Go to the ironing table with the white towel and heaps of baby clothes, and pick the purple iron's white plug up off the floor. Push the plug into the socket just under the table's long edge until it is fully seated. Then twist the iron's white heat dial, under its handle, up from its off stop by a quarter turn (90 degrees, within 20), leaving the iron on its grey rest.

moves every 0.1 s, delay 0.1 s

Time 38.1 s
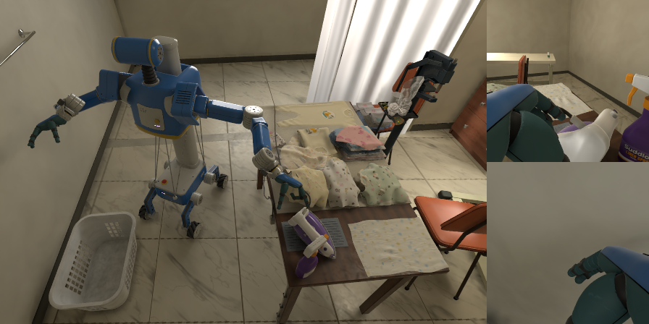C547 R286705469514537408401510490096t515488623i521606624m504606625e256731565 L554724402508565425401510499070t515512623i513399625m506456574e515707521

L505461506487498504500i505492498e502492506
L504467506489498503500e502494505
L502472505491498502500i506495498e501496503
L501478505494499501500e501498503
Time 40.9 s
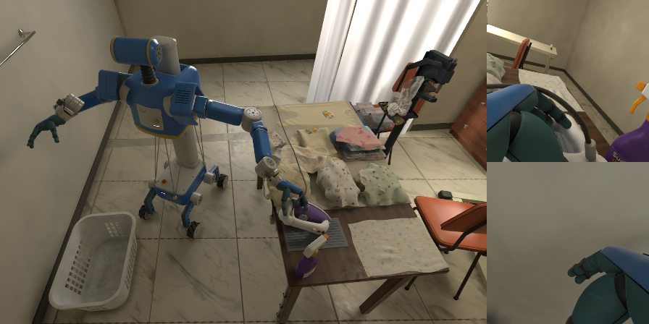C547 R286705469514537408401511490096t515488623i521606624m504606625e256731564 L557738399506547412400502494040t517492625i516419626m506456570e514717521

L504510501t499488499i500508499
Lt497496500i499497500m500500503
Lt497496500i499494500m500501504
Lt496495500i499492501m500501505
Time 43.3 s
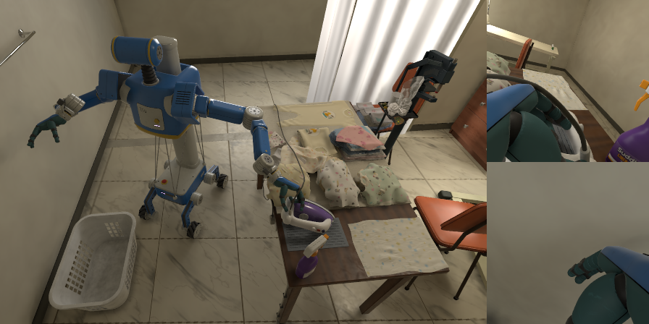C547 R286704469514537408401510490096t515488623i521606624m504606625e256731565 L553735406506548412400502494028t513481624i515420625m506456574e516717530

L488494518t502505500
L488495517t502505501i500499500
L490495514e501499512
L492496510
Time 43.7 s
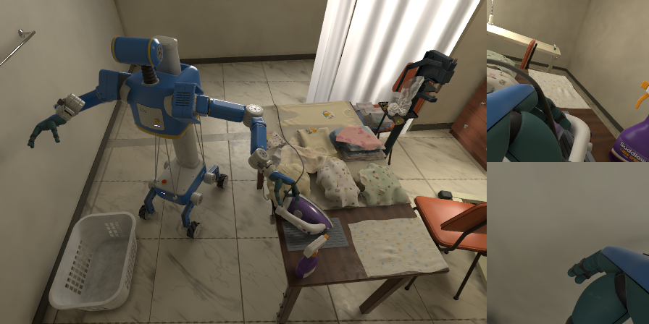C547 R286704469514537408401510490096t515488623i521606624m504606625e256731565 L548734412506548412400502494033t515486624i515420625m506456575e516718535

L495495506
hold
Lm500501498
Li500499501m500502497
hold
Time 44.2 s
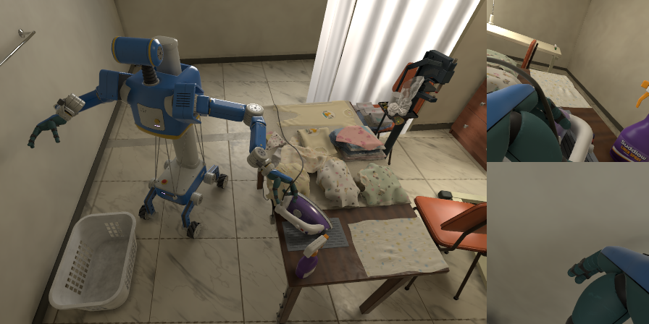C547 R286704469513537408401510490096t515488623i521606624m504606625e256731565 L547734413506548412400501494035t515487625i515419625m506455576e516718537

hold
Lm500501497
Lm500501497
Li501501500m500501496
hold
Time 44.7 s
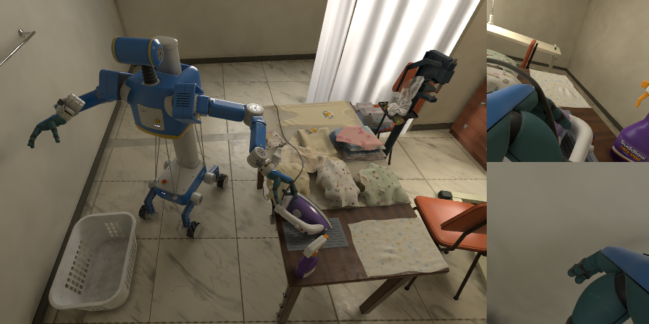C547 R286704469513537408401510490096t515488623i521606624m504606625e256731565 L547734413506548412400501494035t515487625i515418626m506456576e516718537

hold
hold
Li499500499
L498495503
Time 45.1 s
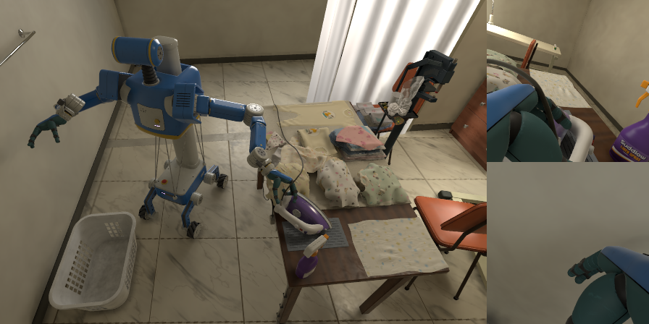C547 R286704469513537408401510490096t515488623i521606624m504606625e256731565 L547734413506548412400502494034t515487625i516419626m506456575e516718537

L497494507
L496492512
L494489516
L492487519e499504514
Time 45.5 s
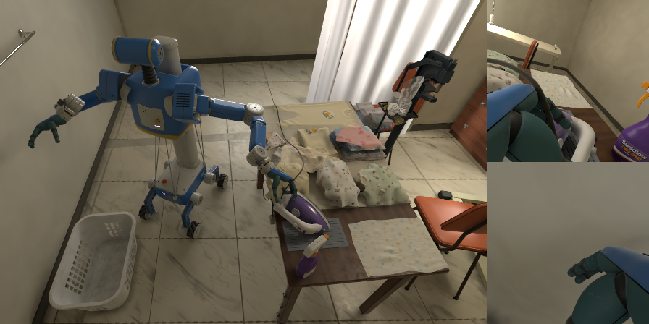C547 R286704469513537408401510490096t515488623i521606624m504606625e256731565 L546733416506548412400501494034t515487625i515419625m506456575e516719540

L490487521e497512515
L488490523
L486491523
L484491523e496510516
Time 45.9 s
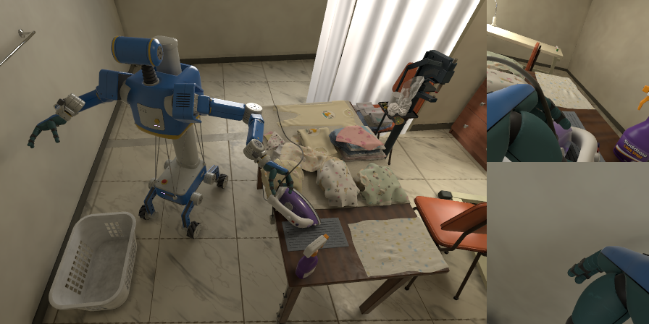C547 R286705469513537408401510490096t515488623i521606624m504606625e256731565 L543730423506548412400502494034t515487625i515419625m506457574e515722545

L481491521i500500501e494517512
L479492519
L477494516m500500501
L476496512m500499502
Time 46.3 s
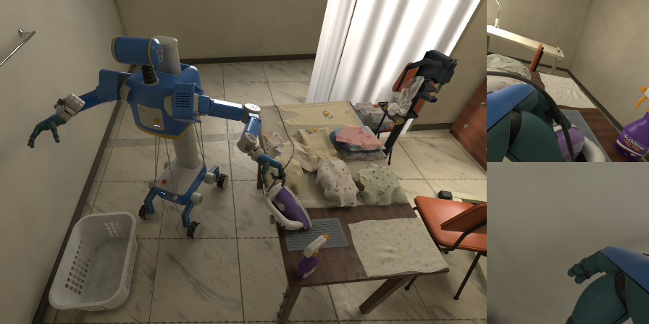C547 R286705469514537408401510490096t515488623i521606624m504606625e256731565 L535728431506548412400502494034t515487625i515419626m506457572e513728551

L474496508e500500502
L475496506e501498499
L480496505m500500501
L486496504
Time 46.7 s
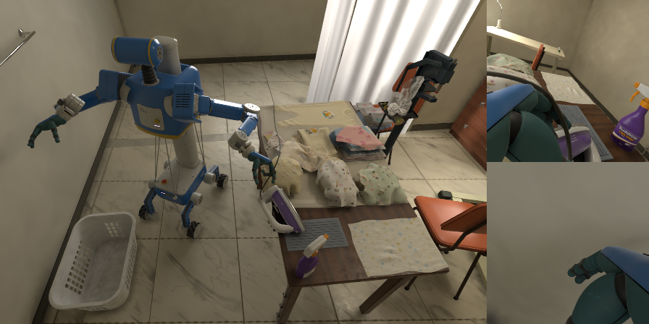C547 R286705469514537408401510490096t515488623i521606624m504606625e256731565 L525727434507548412400502493034t515487625i515420626m506456574e513728553

L492497502i501499499
hold
hold
hold
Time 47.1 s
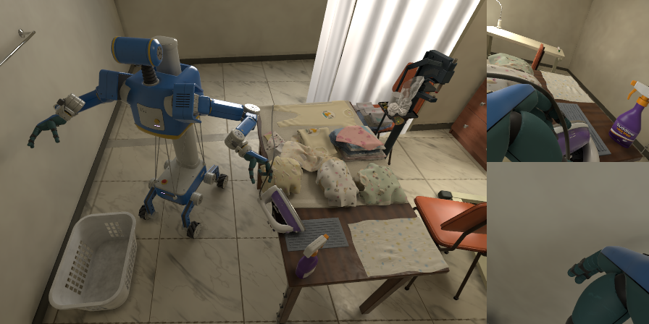C547 R286705469514537408401510490096t515488623i521606624m504606625e256731565 L523727434506548413400502494034t515487625i516419625m506456574e513729552

Li500499500
hold
hold
hold
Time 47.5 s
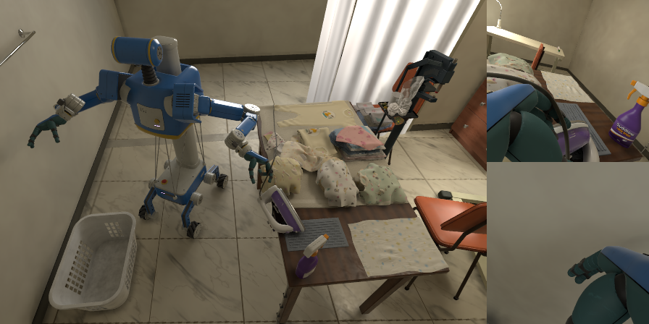C547 R286705469514537408401510490096t515488623i521606624m504606625e256731565 L523727434506548413400502494035t515487625i515419625m506456574e513729552

hold
hold
Li500500501
hold
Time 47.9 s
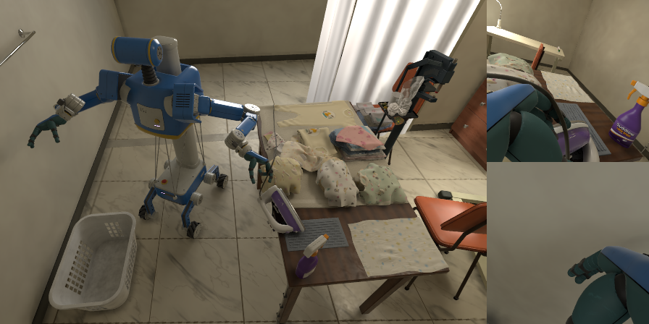C547 R286705469514537408401510490096t515488623i521606624m504606625e256731565 L523727434506548413400502494035t515487625i515419625m506456574e513729552

hold
hold
hold
hold
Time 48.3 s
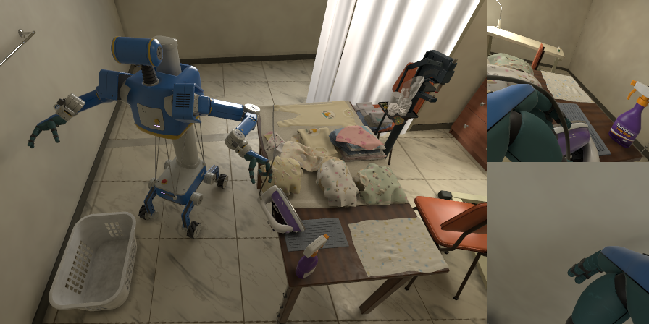C547 R286705469514537408401510490096t515488623i521606624m504606625e256731565 L523727434506548413400502494035t515487625i515419626m506456574e513729552

hold
hold
Li500500499
hold
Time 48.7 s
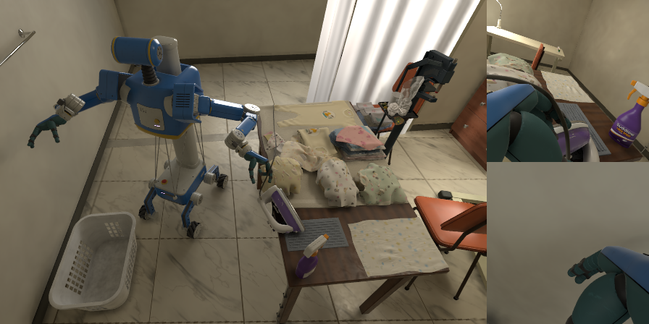C547 R286705469514537408401510490096t515488623i521606624m504606625e256731565 L523727434506548413400502494035t515487625i515419626m506456574e513729552

hold
hold
hold
hold
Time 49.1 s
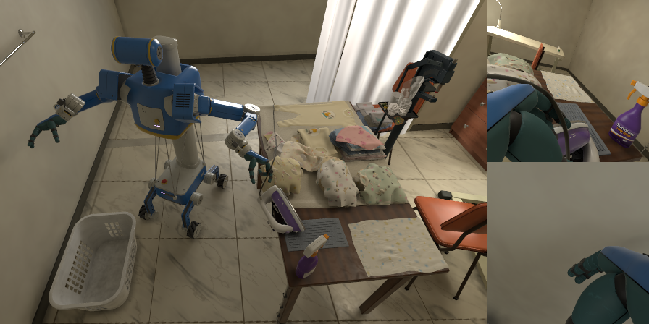C547 R286705469514537408401510490096t515488623i521606624m504606625e256731565 L523727434506548413400502494034t515487625i515419625m506456574e513729552

L500498502501500500500
L500498502504500501500
L501499502508500502500
L501500502512500502500
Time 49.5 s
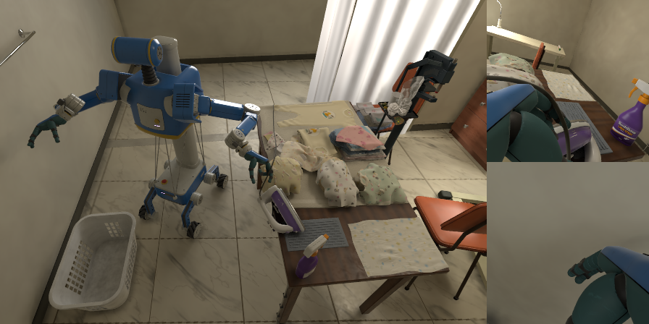C547 R286705469514537408401510490096t515488623i521606624m504606625e256731565 L523727434506551414400501494034t515487625i515419625m506456574e513728552

L502501503515500502500e505486487
L502501503517500503500i500500501e504491483
L501501502517501503500
L501500502516501503500
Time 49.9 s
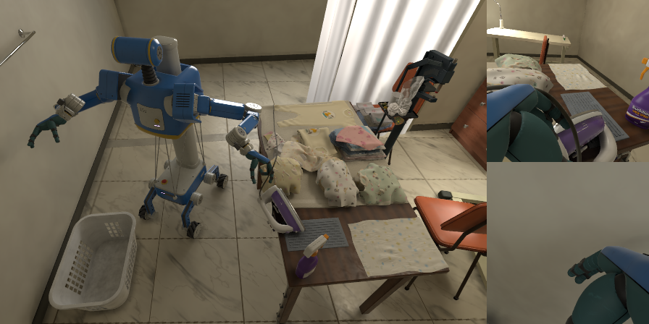C547 R286705469514537408401510490096t515488623i521606624m504606625e256731565 L524729435503568427400498494035t515487625i515419625m506456574e515723547

L502500503516500503500
L502500503517500503500
L502500503517501503500
L501499503516501503500
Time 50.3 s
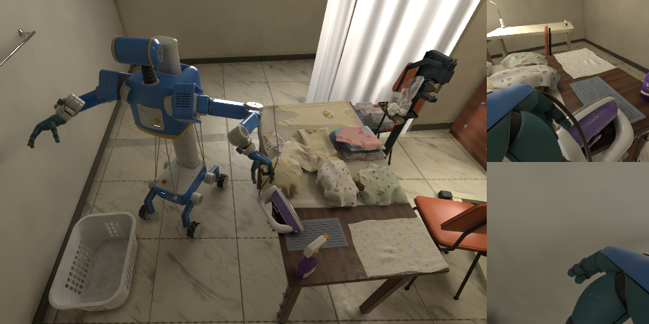C547 R286705469514537408401510490096t515488623i521606624m504606625e256731565 L524730437499585447400495494034t515487625i515419626m506456574e517715538

L501499503516501503500
L500498504517501503500i500500499
L499497504516502503500
L499496504516502503500
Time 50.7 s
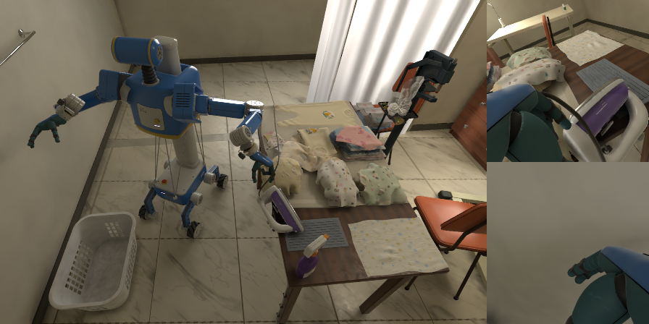C547 R286704469514537408401510490096t515488623i521606624m504606625e256731565 L524731438495594466400492494034t515487625i515420625m506456574e517710533

L499497504516501502500e498478484
L499497505516501502500e497475483
L499497505515502502500e497478487
L500497504511501502500e497485489
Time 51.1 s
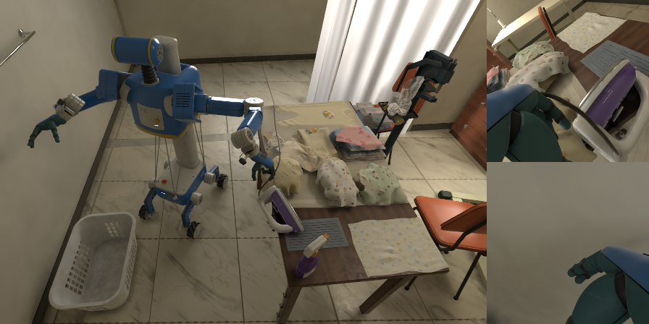C547 R286705469514537408401510490096t515488623i521606624m504606625e256730565 L524731441491599487401490494034t515487625i515419625m506456574e516701527

L500497503508501502500
hold
hold
Li500500501
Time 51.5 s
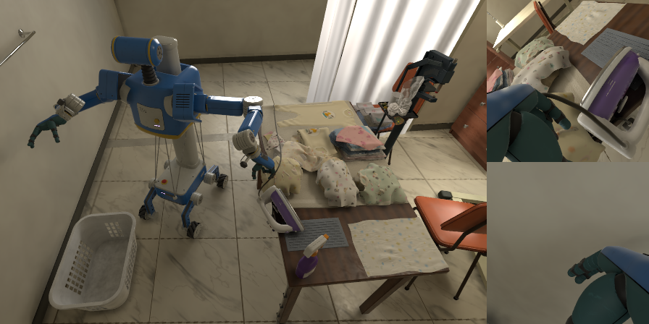C547 R286705469514537408401510490096t515488623i521606624m504606625e256731565 L524731442488599497401488494034t515487625i515419625m506456574e515697523

hold
hold
hold
L499498501
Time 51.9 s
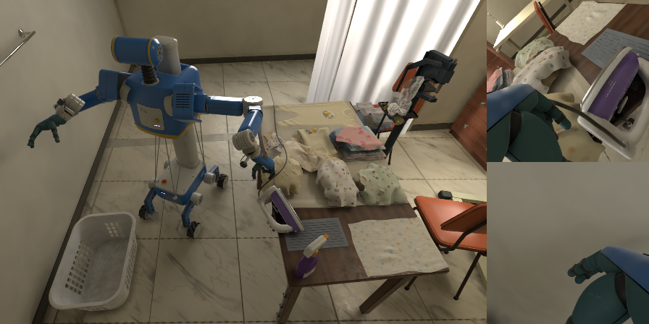C547 R286704469514537408401510490096t515488623i521606624m504606625e256731565 L524730442488599497401488494034t515487625i515419626m506456574e515697523

hold
hold
hold
hold
